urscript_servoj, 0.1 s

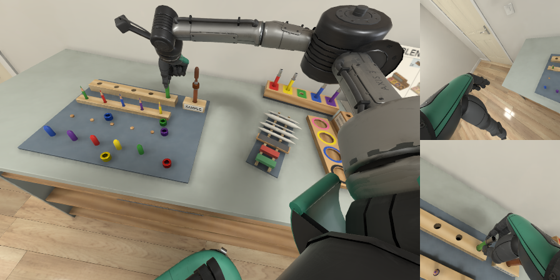R joints 116 43 -107 91 61 -75 98, 656 -223 893, 10 11 -99, 75 -66 0, 2, tips 15 33 124, 17 56 126, 6 44 64, -10 41 57, -22 41 52. L joints 147 48 -77 81 83 -115 45, 485 287 1289, 0 0 -100, -95 -30 0, 96, tips 15 12 123, 21 -106 124, 4 -106 125, -13 -107 122, -28 -104 102. Torso joints 171. Base. Head -32 39. Camera 166 -46 1209, 50 -42 -76, -52 -84 12
servoj([2.0167, 0.7577, -1.8619, 1.5951, 1.0651, -1.3107, 1.7062]) # right
rq_move(250) # right
set_thumb([0.015, 0.033, 0.124]) # right
set_index([0.017, 0.056, 0.126]) # right
set_middle([0.006, 0.044, 0.064]) # right
set_ring([-0.010, 0.041, 0.057]) # right
set_little([-0.022, 0.041, 0.052]) # right
servoj([2.5604, 0.8400, -1.3490, 1.4171, 1.4530, -2.0079, 0.7784]) # left
rq_move(0) # left
set_thumb([0.015, 0.012, 0.123]) # left
set_index([0.021, -0.106, 0.124]) # left
set_middle([0.004, -0.106, 0.125]) # left
set_ring([-0.013, -0.107, 0.122]) # left
set_little([-0.028, -0.104, 0.102]) # left
set_torso([0.171])
set_base([0.000, 0.000, 0.0000])
set_head([-0.5658, 0.6825])

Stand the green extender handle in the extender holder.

servoj([2.0945, 0.7732, -1.8373, 1.5949, 1.1319, -1.3664, 1.6416]) # right
rq_move(255) # right
set_thumb([0.017, 0.043, 0.121]) # right
set_index([0.018, 0.046, 0.122]) # right
set_middle([0.006, 0.045, 0.063]) # right
set_ring([-0.011, 0.043, 0.056]) # right
set_little([-0.022, 0.042, 0.051]) # right
servoj([2.5608, 0.8412, -1.3485, 1.4190, 1.4535, -2.0086, 0.7792]) # left
set_head([-0.5659, 0.6811])
